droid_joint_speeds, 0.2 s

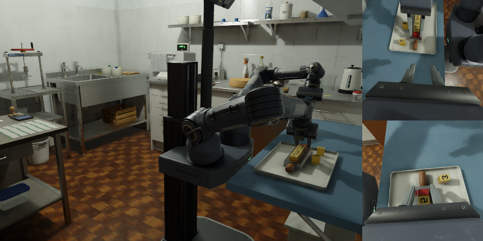R joints 14 59 64 109 118 -41 -10, 386 114 54, 1 60 -80, 100 -2 0, 39. L joints 91 47 106 103 150 -88 -71, 348 292 150, -1 -58 -81, -100 1 0, 39. Torso joints 453. Base. Camera 569 -1057 456, -55 79 -27, 82 57 0

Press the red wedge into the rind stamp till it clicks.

[0.00, 0.00, 0.00, 0.00, 0.00, 0.00, 0.00, 0.65, 0.00, 0.00, 0.00, 0.00, 0.00, 0.00, 0.00, 0.64, 0.000, 0.000, 0.000, 0.00]
